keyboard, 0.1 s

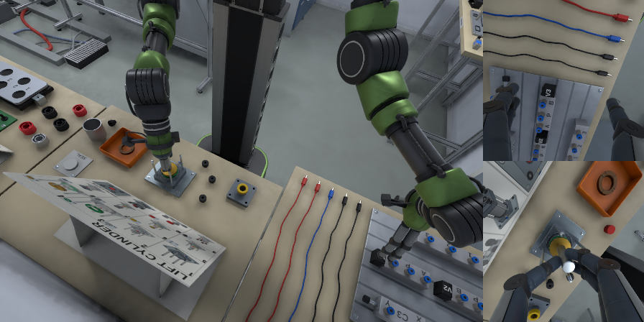R -150 612 410, -4 98 18, -24 -19 95, 6, tips 0 -11 144, 12 10 145, -12 14 147. L 435 586 224, 0 100 0, 36 0 93, 126, tips 0 75 145, 12 -74 147, -12 -74 147. Base. Camera 726, 9 82 56, 99 -10 0

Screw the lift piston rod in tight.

R> r1 x1 thumb 0 -5 1 index 0 4 1 middle 0 5 1
